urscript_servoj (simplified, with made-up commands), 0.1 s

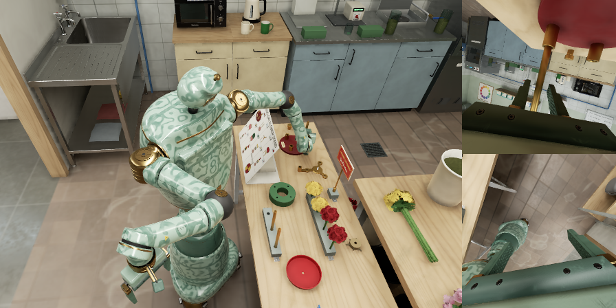R joints 95 -9 67 108 23 145 22, 332 -484 1242, 0 0 -100, 0 -100 0, 110. L joints 54 72 -114 71 68 -102 5, 181 756 928, -40 87 -27, -91 -42 -1, 35. Torso joints 440. Base. Camera 736 -646 2118, -45 56 -70, 77 64 2
right: servoj([1.6512, -0.1642, 1.1724, 1.8780, 0.4042, 2.5315, 0.3837])
right: rq_move(0)
left: servoj([0.9454, 1.2569, -1.9953, 1.2310, 1.1906, -1.7809, 0.0921])
left: rq_move(175)
set_torso([0.440])
set_base([0.000, 0.000, 0.0000])

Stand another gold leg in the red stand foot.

right: servoj([1.6515, -0.1636, 1.1726, 1.8786, 0.4045, 2.5310, 0.3828])
left: servoj([0.9969, 1.3420, -1.9683, 1.3391, 1.1929, -1.8617, 0.0943])
set_base([0.000, 0.000, 0.0001])
